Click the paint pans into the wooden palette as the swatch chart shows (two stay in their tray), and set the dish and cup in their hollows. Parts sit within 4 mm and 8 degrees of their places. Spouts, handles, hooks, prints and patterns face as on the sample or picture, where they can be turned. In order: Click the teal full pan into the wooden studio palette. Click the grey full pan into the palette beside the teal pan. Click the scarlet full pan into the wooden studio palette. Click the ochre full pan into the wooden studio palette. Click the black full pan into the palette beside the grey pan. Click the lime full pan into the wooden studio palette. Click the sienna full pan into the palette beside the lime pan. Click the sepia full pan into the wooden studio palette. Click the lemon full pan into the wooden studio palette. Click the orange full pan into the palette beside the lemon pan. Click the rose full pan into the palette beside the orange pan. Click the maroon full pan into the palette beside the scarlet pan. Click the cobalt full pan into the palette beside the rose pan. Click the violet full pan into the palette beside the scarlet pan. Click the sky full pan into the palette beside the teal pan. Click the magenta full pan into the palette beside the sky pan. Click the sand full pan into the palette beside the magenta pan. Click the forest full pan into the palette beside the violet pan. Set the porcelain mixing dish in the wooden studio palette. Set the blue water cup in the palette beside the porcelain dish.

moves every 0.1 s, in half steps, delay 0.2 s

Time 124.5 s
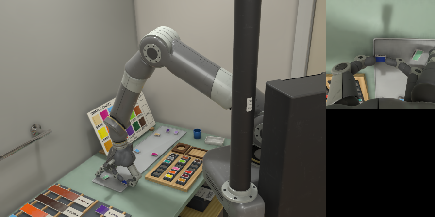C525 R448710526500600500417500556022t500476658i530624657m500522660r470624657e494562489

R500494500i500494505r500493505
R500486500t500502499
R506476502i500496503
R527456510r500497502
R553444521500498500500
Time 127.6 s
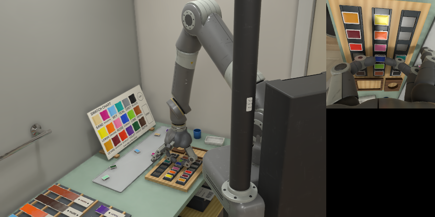C525 R505706547496600503414495551022t500475658i530609669m500520660r470608669e527546511

R500518500i500493504r500494503
R500520500i500494503m500472484r500495503
R500520500
hold
Ri500495502m500471483r500495502
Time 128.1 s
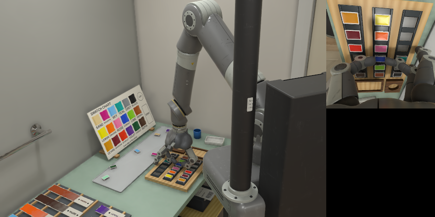C525 R505707547495600503414494551022t500476657i530600674m500521660r470599674e528546513

hold
Rt500514494i500497502m500477488r500497501
R498512500t500505498i500500501m500492497r500500501
R498506500t500499500i500501500m500501500r500501500
R500502500t500498500m500502500
R500498500t500496500i500501499m500504500
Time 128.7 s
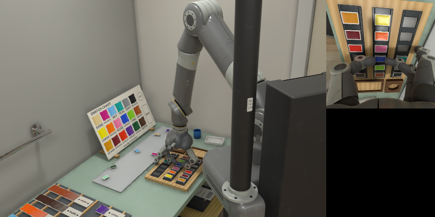C525 R505707547494600504414493551022t500475657i530599675m500521660r470598674e528546513

R500488500t500497500
R498478504500498498500i500499500
R497466520500486498500i500509495m500503500r500510495
R495460544498472498500t500500501i500516490m500502500r500516490
R489472579498452498500i500519488r500516490
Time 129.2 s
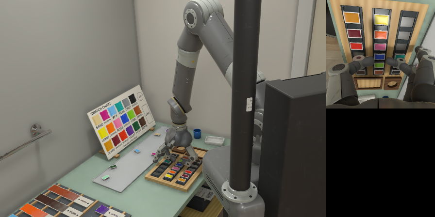C525 R505704547495600503414494550029t500472657i530600674m500524660r470599674e529544511

R487490607500436498500t500500501i500515490r500513491
R484500621500428498500i500510492r500511491e518548565
R484500625500424498500i500505495
R484500625500424498500i500504496r500505496
R484502625502426498500r500505496
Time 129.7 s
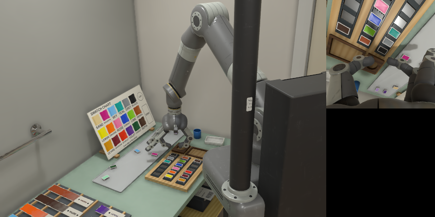C525 R501698573496600500400496496031t500472658i530621661m500526660r470620661e535549520

R482500625504424500500i500505496
R482500623504426500500i500505496
R485500613504434500500
R486500599504440500500r500502498
R488502589504446500500
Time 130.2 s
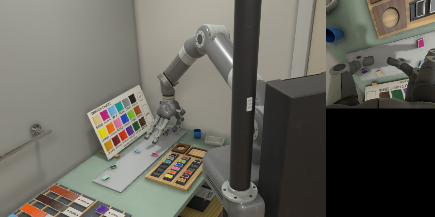C525 R497698607499600498427498431031t500472658i530624658m500526660r470623658e540570538

R489512575502456500500
R488522565502462500500
R490524555504466500500
R494524536504478502500
R497520520504490502500
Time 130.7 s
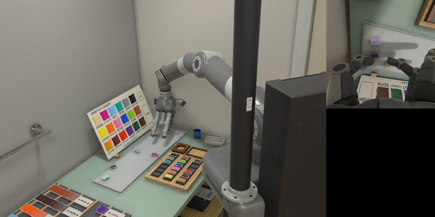C525 R494702628500600498465499406031t500472658i530624658m500526660r470623659e537596547

R499512508502496500500
hold
hold
hold
R500512502
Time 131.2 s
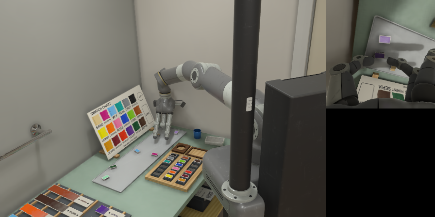C525 R493705632500600500472500404031t500472658i530624658m500526660r470623659e535608547

R500524502500502500500
R500524500
R500514500t500504500i500501499m500496500r500502498
R500508500t500505500m500495500
Rm500495500
